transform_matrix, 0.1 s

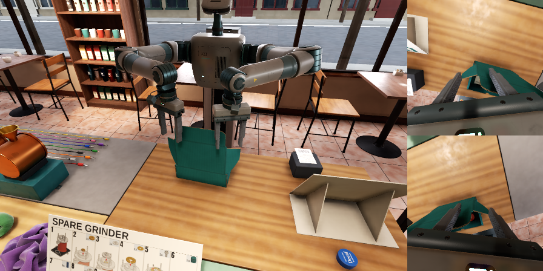R 687 -41 256, 0 0 -100, -40 -92 0, 79. L 685 202 256, 0 0 -100, 41 -91 0, 80. Base. Camera 1369 303 756, -80 -24 -56, -28 96 -1
right matrix: 0.918 -0.396 0.001 0.687 -0.396 -0.918 -0.005 -0.041 0.003 0.004 -1.000 0.256; gripper: 0.079
left matrix: 0.911 0.413 -0.003 0.685 0.413 -0.911 -0.002 0.202 -0.003 0.000 -1.000 0.256; gripper: 0.080
base: 0.000 0.000 0.000

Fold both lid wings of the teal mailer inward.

right matrix: 0.918 -0.396 0.001 0.685 -0.396 -0.918 -0.005 -0.045 0.003 0.004 -1.000 0.241
left matrix: 0.910 0.415 -0.002 0.683 0.415 -0.910 -0.002 0.204 -0.002 0.001 -1.000 0.241
